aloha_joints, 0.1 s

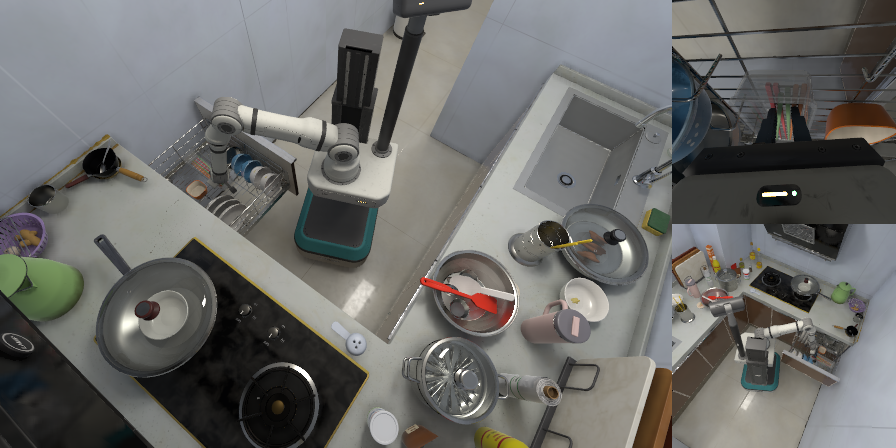R joints 77 66 98 -105 26 137, 103 -602 547, -33 -44 -83, 90 -41 -14, 20. Torso joints 383. Base. Camera 775 102 1857, -40 -6 -92, -22 98 3
[1.342, 1.157, 1.712, -1.838, 0.455, 2.392, 0.18, 0.383, 0.000, 0.000, 0.000]

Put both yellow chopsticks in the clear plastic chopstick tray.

[1.341, 1.146, 1.719, -1.831, 0.455, 2.386, 0.18, 0.383, 0.000, 0.000, 0.000]
